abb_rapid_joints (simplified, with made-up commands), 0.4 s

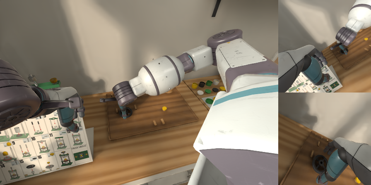R joints 106 76 -106 130 36 -86 115, 552 -406 69, -1 0 -100, 64 -77 -1, 96, tips 21 0 153, 34 116 155, 9 116 154. L joints 96 21 -66 132 53 -96 57, 499 -133 294, 0 0 -100, -76 65 0, 36, tips 22 -30 153, 33 -86 155, 9 -86 154. Torso joints 453. Base. Head -52 42. Camera 181 -66 637, 46 -59 -66, -79 -62 0
T_ROB_R: MoveAbsJ [105.6,75.8,-106.1,130.5,36.1,-86.5,115.2], v10, fine, tool0;
T_ROB_R: g_MoveTo 95.5;
T_ROB_R: Set_thumb [21.0,-0.2,153.1];
T_ROB_R: Set_index [33.6,115.6,154.8];
T_ROB_R: Set_middle [9.5,115.8,154.2];
T_ROB_L: MoveAbsJ [96.2,21.3,-65.8,132.3,53.5,-96.1,56.9], v10, fine, tool0;
T_ROB_L: g_MoveTo 35.9;
T_ROB_L: Set_thumb [21.7,-29.6,152.9];
T_ROB_L: Set_index [33.3,-86.2,154.6];
T_ROB_L: Set_middle [9.0,-85.7,154.1];
Set_torso [452.8];
Set_base [0.0,0.0,0.0];
Set_head [-52.0,41.6];

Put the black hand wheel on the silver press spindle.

T_ROB_R: MoveAbsJ [104.8,75.4,-106.1,130.0,35.5,-86.1,115.7], v20, fine, tool0;
T_ROB_R: g_MoveTo 95.6;
T_ROB_R: Set_thumb [21.1,-0.1,153.2];
T_ROB_R: Set_index [33.5,115.9,154.8];
T_ROB_R: Set_middle [9.5,116.0,154.2];
T_ROB_L: g_MoveTo 35.5;
T_ROB_L: Set_thumb [22.3,-29.6,153.0];
T_ROB_L: Set_index [33.3,-86.1,154.6];
T_ROB_L: Set_middle [8.8,-85.6,153.7];
Set_base [0.0,0.1,0.0];
